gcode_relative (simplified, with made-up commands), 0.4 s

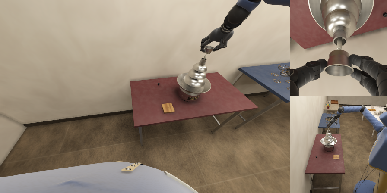R 940 -221 485, 60 1 -80, -2 100 1, 44, tips 0 -35 176, 15 30 178, -15 34 178. Base. Camera 133 16 768, 64 19 -74, 28 -96 -1

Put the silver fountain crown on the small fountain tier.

G91 G1 X2.2 Y0.1 Z-8.5 A0.1 B-0.4 C0.0 S29.5
